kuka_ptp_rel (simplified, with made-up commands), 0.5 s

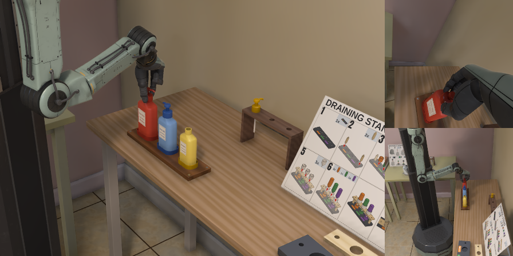R joints -74 -10 115 19 -74 -31, 114 408 170, -1 -1 -100, -25 97 -1, 26, tips 19 32 148, 31 76 150, 8 78 150, -13 51 68. Torso joints 836. Base. Camera 962 -1043 983, -37 79 -49, 90 43 2

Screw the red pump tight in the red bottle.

PTP_REL {A1 -11.36, A2 -2.87, A3 2.41, A4 -25.06, A5 4.24, A6 41.05}
GRIP(11.5)
